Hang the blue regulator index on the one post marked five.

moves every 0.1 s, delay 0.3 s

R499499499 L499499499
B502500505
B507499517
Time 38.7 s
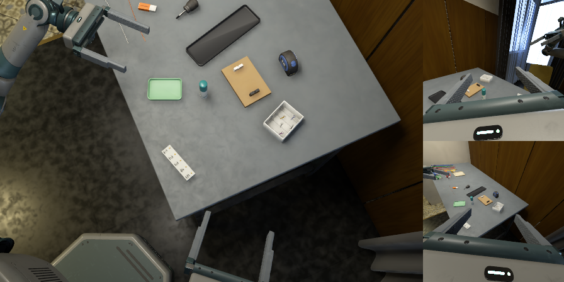C574 R513729270525550583595503469128e545745167 L450749384592507461463480409128e332788363

B515497533
B521496548
B526496559
R500500500 B529496566
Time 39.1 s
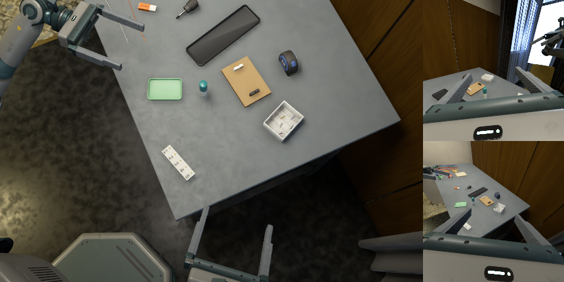C574 R512729277521549584597503474128e550745177 L443749388594507466468480407128e327788362

B530496568
B529496566
B525497559
L500498498 B520497548
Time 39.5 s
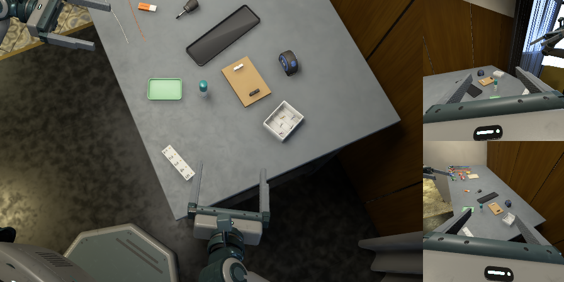C574 R507730309504550587600503493128e563746216 L419750405599507485486480403128e309788356

L500498497 B514498534
B507499517
hold
hold
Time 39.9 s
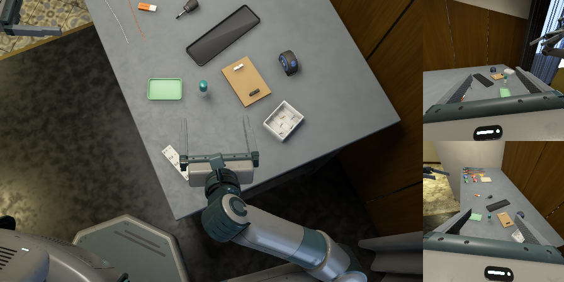C574 R499730332492550586600503508128e568745248 L397750413600507499501480402128e296788348

hold
hold
R508509504497503500488
R516518507495506499464 L500499499
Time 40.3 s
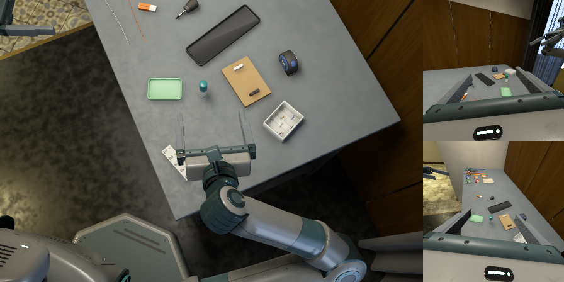C574 R498729332491550586600503509128e568745250 L396749413600507500501480402128e295788348

R528530511491510499500
R536539514488513499469
R542545517486515499500
R544549518484516498477
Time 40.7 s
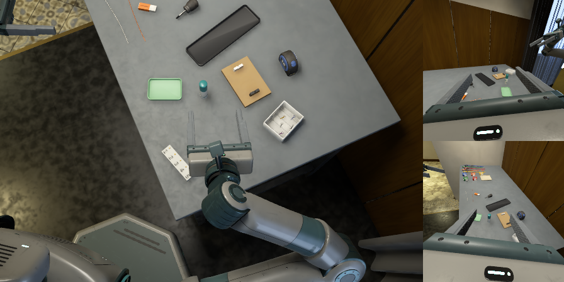C574 R503735334496554584600503502092e568747250 L396749413600507500501480402128e296788348

R545549518484517499500
R545549517483517499483
R543548517483516501500e495509513
R541548516482515502488e497501510
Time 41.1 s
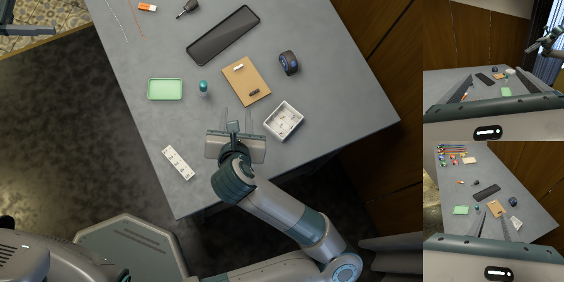C574 R518751341511569572599501484044e567752251 L396749413600507500501480402128e296788348

R539546515482515504500e498498509
R537543513482514506493e495500514
R534540512482513507500e495497515
R532538511482512509500e494495517
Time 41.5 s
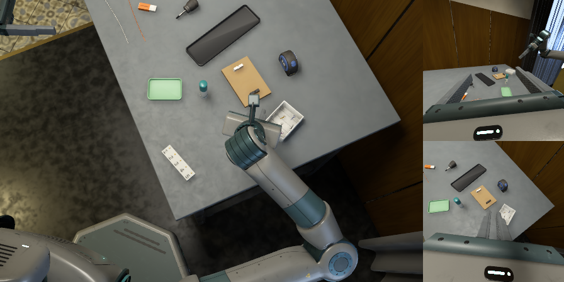C574 R533769347521583552594498466015e566753255 L396749413600507500501480402128e296788348

R529536510482511510500e492498521
R526534510483510511500e491496523
R524531510483510512500e490492524
R523529509484510512500e488494527
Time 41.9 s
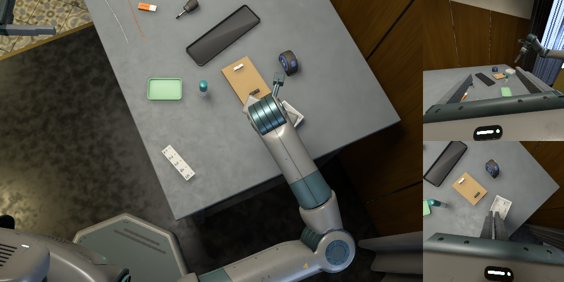C574 R544783352517594529588499453007e564752260 L396750413600507500501480402128e296788348

R523528508484510512500e486492530
R522528509484509512500e481495537
R522527509484509512500e477495540
R520524508485508511500e472500544
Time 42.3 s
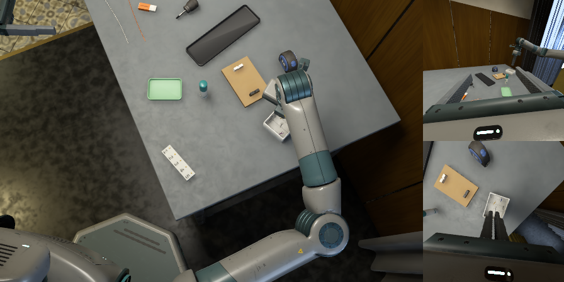C574 R553794355504600507582501443007e560750269 L396749413600507500501480402128e295788348

R516521506488507509500e473500539
R511515504492505506500e477500534
R507508502495503503500e482501521
R503502500
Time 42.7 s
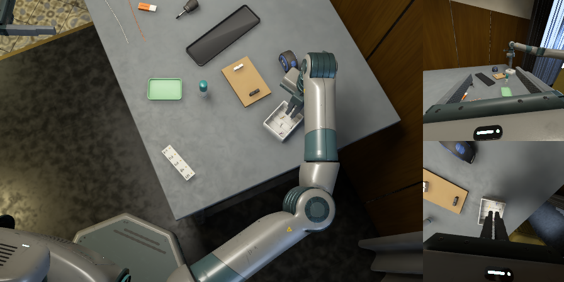C574 R560804358489599488576501434007e552749283 L396750413600507500501480402128e295788348

hold
hold
hold
hold
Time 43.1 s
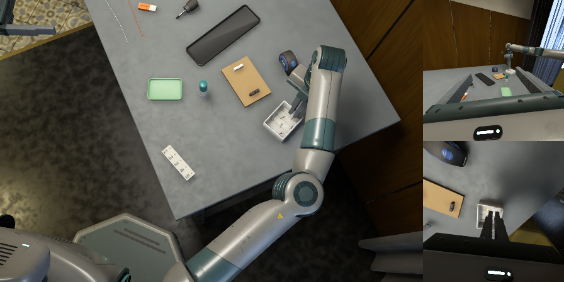C574 R562806359485598484574500432007e549749288 L396749413600507500501480402128e295788348

hold
hold
hold
R499498497
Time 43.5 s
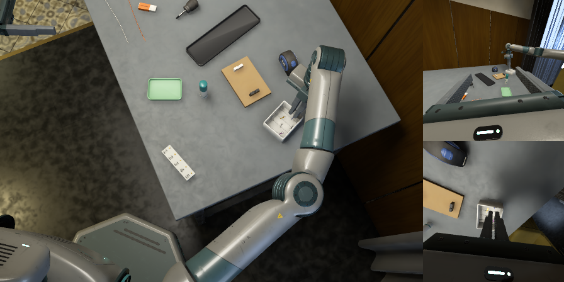C574 R562806359486598484574500433007e549749288 L396749413600507500501480402128e295788348

hold
hold
hold
hold
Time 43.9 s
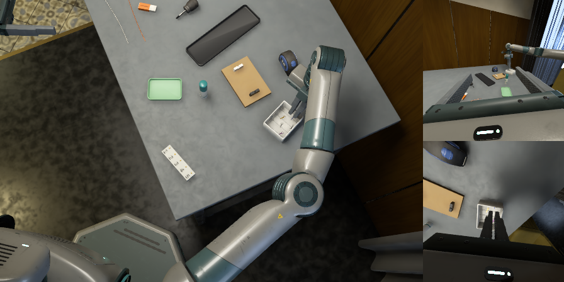C574 R561806359486598484574500433007e549749287 L396749413600507500501480402128e295788348

R500507497
R499514495
R498521493
R496522493
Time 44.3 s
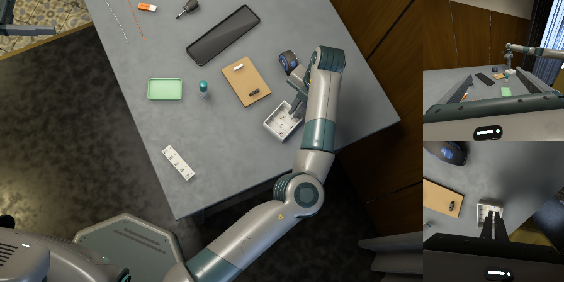C574 R561806359486598484574500433007e549749287 L396749413600507500501480402128e295788348

R496521494
R497518496
R499512497
R500508498
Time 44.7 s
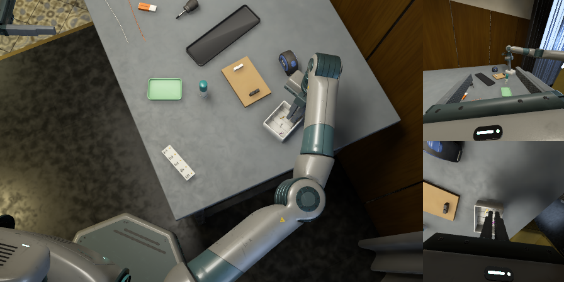C574 R560814357486598484574500433007e551754285 L396749413600507500501480402128e295788348

R500504499
hold
hold
hold
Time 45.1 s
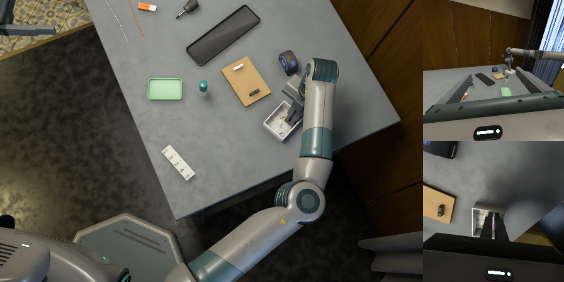C574 R560818357486598484574500432007e551756284 L396749413600507500501480402128e295788348

R500499499501500500494
hold
hold
R500499498500500500500
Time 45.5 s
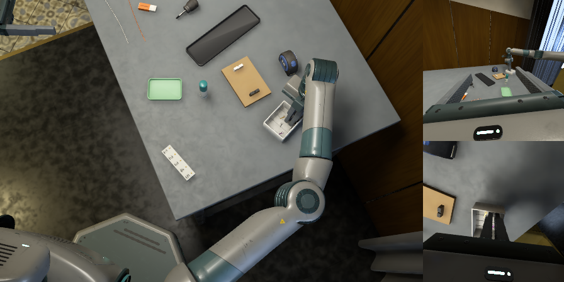C574 R560818357486598484574500433000e551756284 L396749413600507500501480402128e295788348

hold
hold
R499492498
R498483498
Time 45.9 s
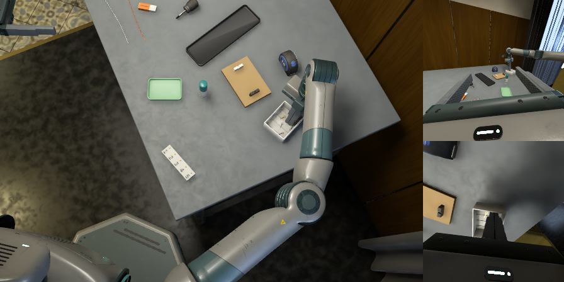C574 R560818357486598485574500433001e551756284 L396749413600507500501480402128e295788348

R498469497
R497460497501500499500e502475500
R490461493504499497500e511475486
R482466490509498494500e519484471
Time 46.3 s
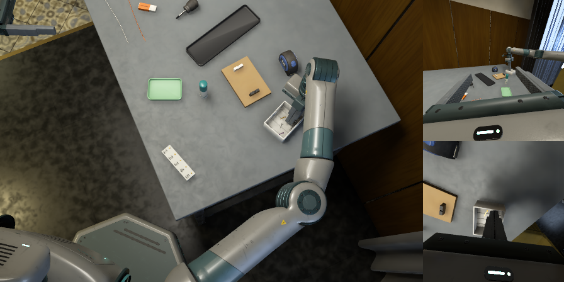C574 R560813356486598485574500433001e552754283 L396749413600507500501480402128e295788348

R475478485513497492500e525494458
R471487483516496490500e524502456 Le503501502
R468494482518495490500
R465495482519495489500
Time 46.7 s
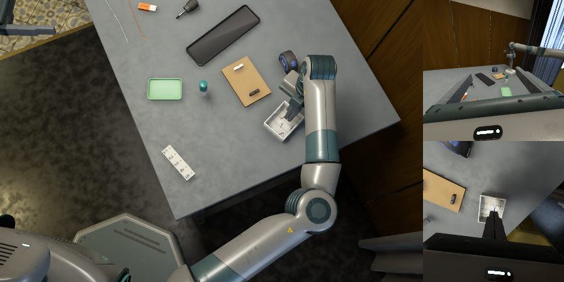C574 R555801354493600493575501434001e558747274 L396749413600507500501480402128e295788348

R463495481519495489500
R459495479519495489500
R454497476517494490500
R448498472514493491500
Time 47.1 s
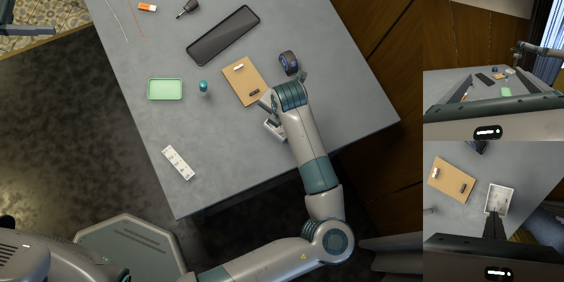C574 R544799348508599515579503439001e565749259 L396749413600507500501480402128e296788348

R444501468508492494500
R442504465501492498500
R442509464493493502500e495500518
R443511464486493505500
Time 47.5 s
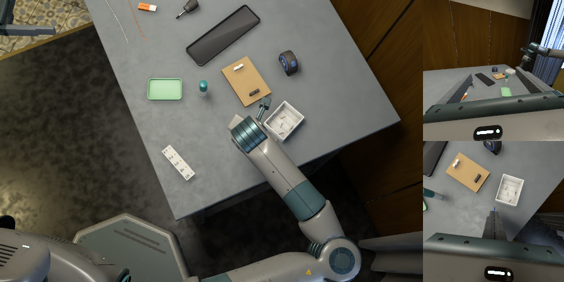C574 R526798339517593534584504446001e567750252 L396749413600507500501480402128e296788348

R447513465481494508500
R452513467479494509500
R456513468478494510500
R458511469478495510500
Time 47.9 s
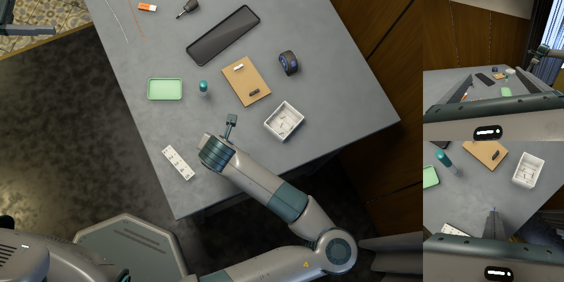C574 R507802327511597524588501453001e565750259 L396749413600507500501480402128e296788348

R460510470478495509500
R462509472479495509500
R467508476482496508500
R475506480486497506500
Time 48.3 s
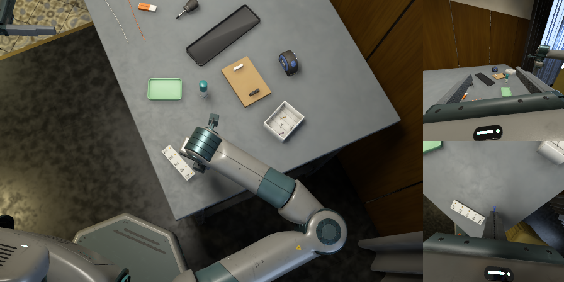C574 R492806317499600498591500459001e560753269 L396749413600507500501480402128e296788348

R484504487491498504500
hold
R497500497498500501500
hold
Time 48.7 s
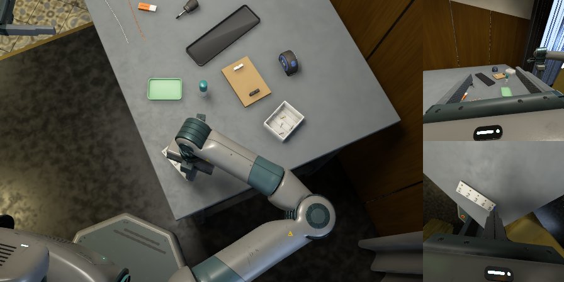C574 R482809310492598480593500463001e556756276 L396750413600507500501480402128e296788348

hold
hold
hold
hold
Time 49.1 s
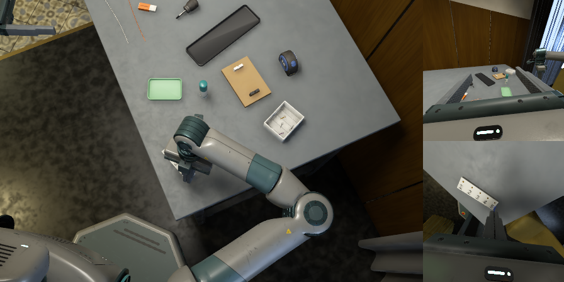C574 R481809309492597478593500463001e556757277 L396749413600507500501480402128e296788348

hold
R501500499
hold
hold
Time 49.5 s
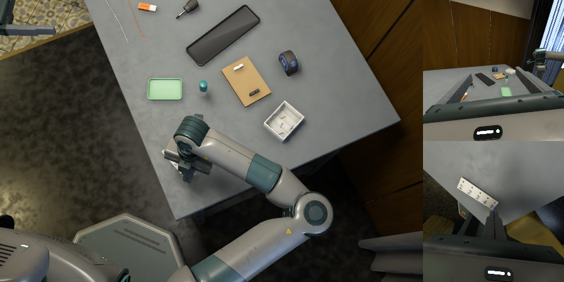C574 R481809309491597478593500463001e556757277 L396749413600507500501480402128e296788348

hold
R501506499499500501500e499503500
R501513499498500501500e499506500
R501515499
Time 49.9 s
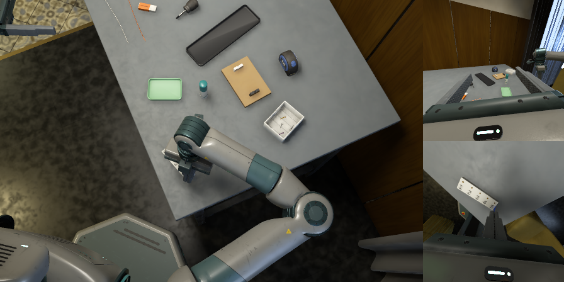C574 R481809309491597478593500463001e556757277 L396749413600507500501480402128e296788348

R500513499
hold
R500503499
hold
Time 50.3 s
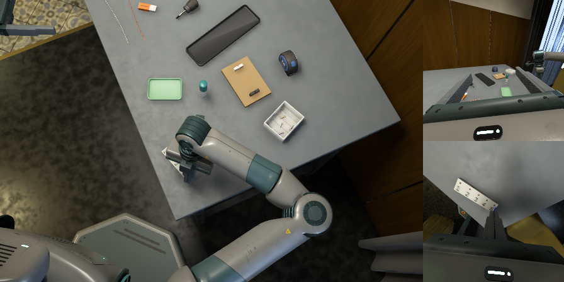C574 R481813310491597476593500463001e556759276 L396750413600507500501480402128e296788348

hold
hold
hold
R500500500
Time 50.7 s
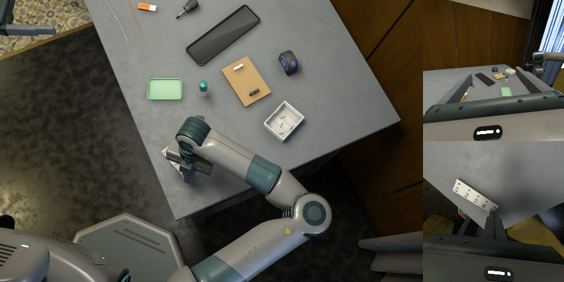C574 R481814310491597476593500463001e556759276 L396749413600507500501480402128e296788348

hold
R500501499
hold
R500501499
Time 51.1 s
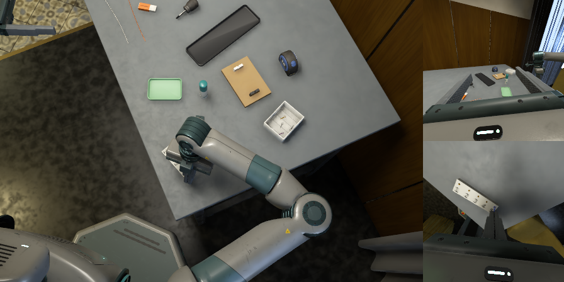C574 R481815310491597476593500463001e556759277 L396749413600507500501480402128e296788348

hold
R500500499
hold
hold
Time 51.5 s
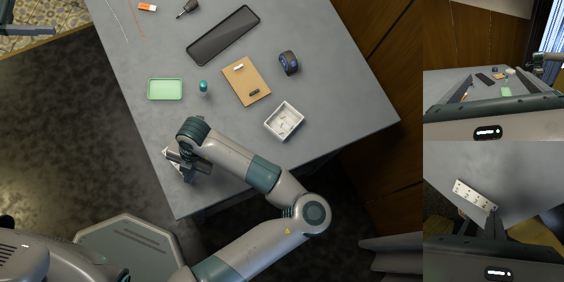C574 R481815310491597476593500463001e555760277 L396749413600507500501480402128e296788348

R500499499500500500512
hold
hold
hold
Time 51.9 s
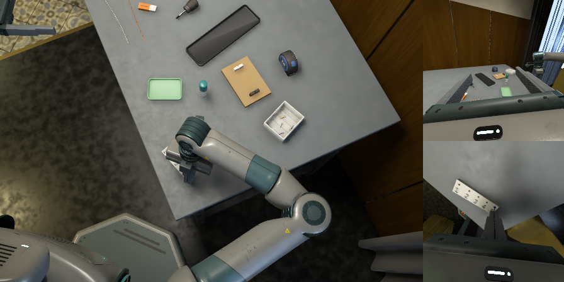C574 R481815310491597476593500463006e555760277 L396749413600507500501480402128e296788348

R500495498
R500486497
R500476499504500499514
R502469504510500497500
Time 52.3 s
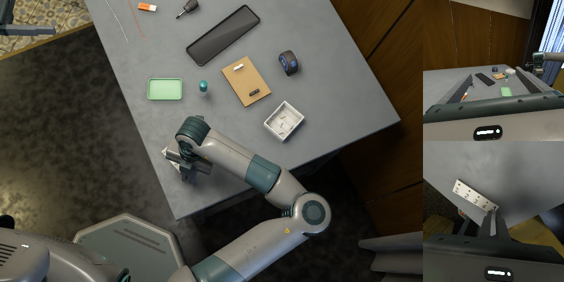C574 R481815310491597476593500463013e555760277 L396749413600507500501480402128e296788348

R503465509515500496515
R504464513518500494500
R504466514519500494513
R504468514519500494500
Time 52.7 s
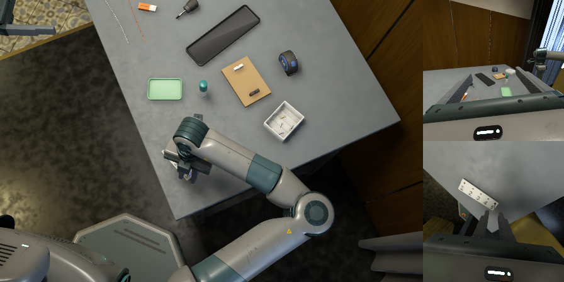C574 R481805311493599485593501463041e556753277 L396749413600507500501480402128e296788348

R504472512516500495506
R504477509513500496500
R503485505509500498500
R501492502
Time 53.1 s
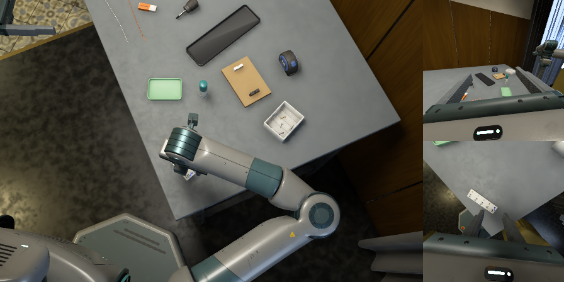C574 R482794316501600508593502463060e557745276 L396749413600507500501480402128e296788348

hold
R500499499
hold
hold
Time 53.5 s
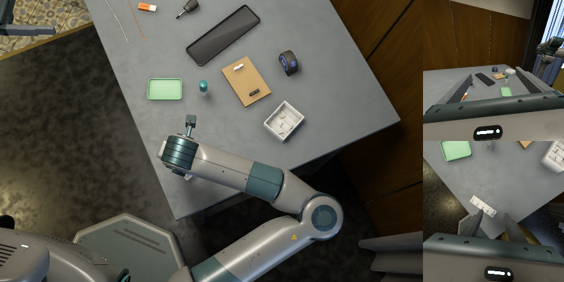C574 R483790318503599516593503463060e557743275 L396749413600507500501480402128e296788348

hold
hold
hold
hold
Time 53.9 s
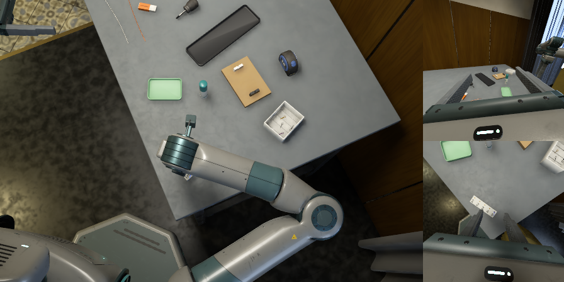C574 R483790318503599515593503463060e557742275 L396749413600507500501480402128e296788348

hold
hold
hold
hold
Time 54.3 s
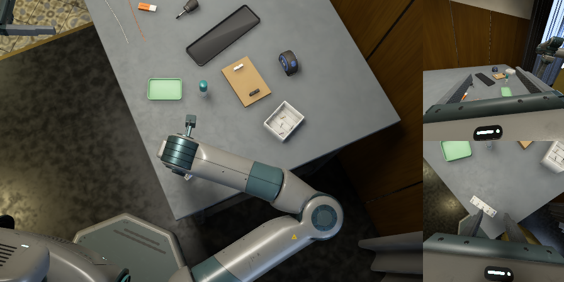C574 R483790318503599515593503463060e557742275 L396749413600507500501480402128e296788348

hold
hold
hold
hold
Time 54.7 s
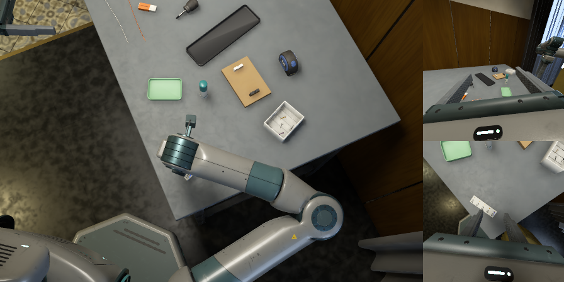C574 R483790318503599515593503463060e557743275 L396749413600507500501480402128e296788348

hold
hold
hold
hold
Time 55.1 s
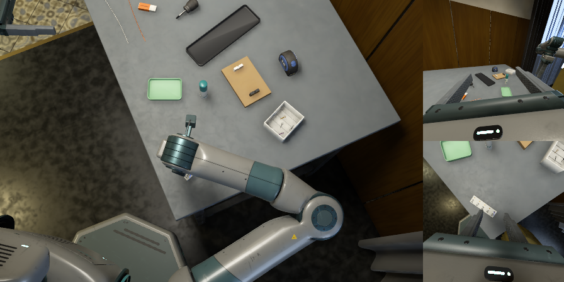C574 R483790318503599515593503463060e557743275 L396749413600507500501480402128e296788348

done
